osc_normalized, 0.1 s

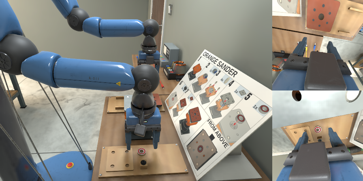R 493 -285 42, 0 0 -100, 100 -4 0, 72. L 574 83 109, 0 0 -100, -100 4 0, 72. Base. Camera 424 -671 443, 11 87 -47, 99 -11 2

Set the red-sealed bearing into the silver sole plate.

[0.000, 0.000, -0.044, 0.000, 0.001, -0.014, 0.20, 0.000, 0.000, 0.000, 0.000, 0.000, 0.000, -0.53, 0.000, 0.000, 0.000]
